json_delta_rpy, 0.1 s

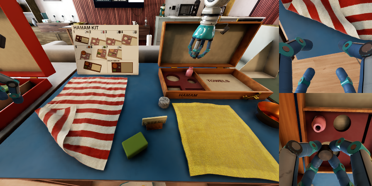R 557 -414 150, 0 0 -100, -53 85 0, 18, tips 0 -17 123, 17 0 123, 0 14 123, -14 0 123. L 360 251 171, 0 0 -100, 31 -95 0, 55, tips 0 34 123, 34 0 123, 0 -34 123, -34 0 123. Base. Head -14 42. Camera 158 -20 324, 72 -18 -67, -24 -97 0

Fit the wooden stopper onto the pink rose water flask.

{"right": {"position": {"x": 6.1, "y": -6.2, "z": -6.2}, "grip": 0.03}}
